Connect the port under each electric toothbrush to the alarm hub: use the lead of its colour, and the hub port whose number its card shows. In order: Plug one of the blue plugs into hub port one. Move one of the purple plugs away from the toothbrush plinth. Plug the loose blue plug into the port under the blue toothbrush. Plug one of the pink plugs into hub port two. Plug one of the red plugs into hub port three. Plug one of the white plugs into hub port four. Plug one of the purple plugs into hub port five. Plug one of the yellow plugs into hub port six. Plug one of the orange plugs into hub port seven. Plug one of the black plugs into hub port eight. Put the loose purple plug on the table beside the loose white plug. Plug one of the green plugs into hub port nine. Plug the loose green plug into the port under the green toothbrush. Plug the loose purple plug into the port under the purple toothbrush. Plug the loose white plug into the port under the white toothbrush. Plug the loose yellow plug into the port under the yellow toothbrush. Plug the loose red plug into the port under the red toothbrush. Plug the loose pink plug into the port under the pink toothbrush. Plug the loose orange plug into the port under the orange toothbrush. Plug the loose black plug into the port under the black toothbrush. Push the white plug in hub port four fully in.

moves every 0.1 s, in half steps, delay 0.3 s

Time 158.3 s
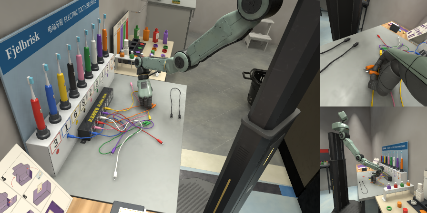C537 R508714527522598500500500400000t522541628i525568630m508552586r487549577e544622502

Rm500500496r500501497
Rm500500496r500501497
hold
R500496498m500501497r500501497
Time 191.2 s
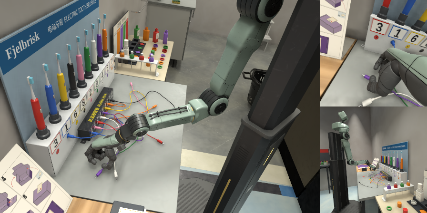C537 R458704404488595471407500537011t522535629i524578630m507552590r487548580e572642449

Re495470497
Re493464498
Re493464496
Re493468498
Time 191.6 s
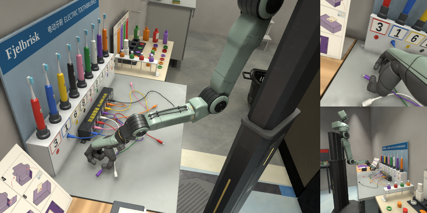C537 R457704404488595471407500537011t522535629i524578630m507552590r487548580e571638449

Re493474498
R500498500
hold
hold
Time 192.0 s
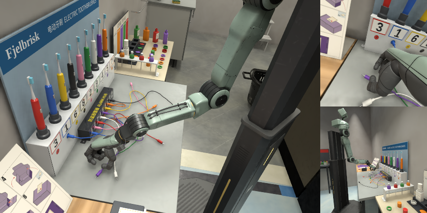C537 R457704404488595471407500537011t522535629i524578630m507552590r487548580e570630448

hold
R504488507501494498500
R506474515501488498500
R510460524501480498500
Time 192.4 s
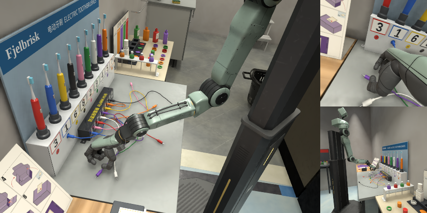C537 R457704404488595471407500537011t522535629i524578630m507552590r487548580e569629448

R512448532501472498500
R513442536501468498500
R515444537501464498500
R516444539501462498500
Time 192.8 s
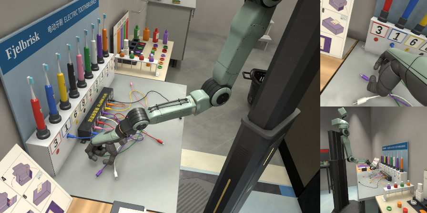C537 R459697408493596471403501526011t522535629i524578630m507552590r487548580e574630452

R516452541501460498500
R517464543501456498500
R519472545503454497500
R520480549504452499500
